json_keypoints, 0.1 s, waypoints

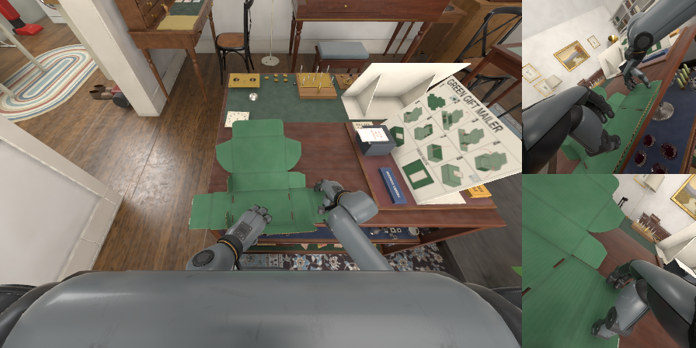R 409 -230 819, 2 7 -100, 100 0 2, 73, tips 17 2 123, 28 91 125, 6 92 124, -17 92 121. L 276 1 909, 30 -22 -93, -78 50 -37, 32, tips 16 -22 123, 26 -70 125, 6 -71 124, -15 -71 121. Base. Head 0 58. Camera 115 2 1468, 53 0 -85, 0 -100 0
{"right": {"points": [406.3, -238.0, 938.5, 362.4, -230.0, 817.7, 455.8, -229.9, 819.9], "thumb": [16.9, 1.7, 123.2], "index": [27.6, 91.1, 124.9], "middle": [5.6, 92.0, 124.4], "ring": [-16.6, 91.9, 121.1]}, "left": {"points": [240.0, 26.7, 1019.9, 256.3, 13.5, 899.0, 296.7, -12.4, 918.3], "thumb": [16.3, -22.4, 123.3], "index": [25.7, -70.4, 124.6], "middle": [5.6, -71.0, 124.3], "ring": [-14.7, -70.8, 120.8]}, "base": [0.0, 0.0, 0.000], "head": [0.001, 1.011]}

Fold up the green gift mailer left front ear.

{"right": {"points": [409.1, -239.0, 926.5, 360.5, -230.4, 807.4, 454.3, -229.3, 806.2], "thumb": [18.5, 4.5, 123.8], "index": [27.5, 91.4, 124.8], "middle": [5.6, 97.4, 126.3], "ring": [-16.5, 92.6, 121.2]}, "left": {"points": [235.5, 17.4, 1012.5, 253.4, 5.1, 891.6, 296.1, -17.4, 911.5], "thumb": [16.3, -22.5, 123.3], "index": [25.8, -70.3, 124.6], "middle": [5.6, -70.8, 125.1], "ring": [-14.9, -71.1, 121.2]}, "base": [0.2, 0.0, 0.000], "head": [0.017, 1.008]}
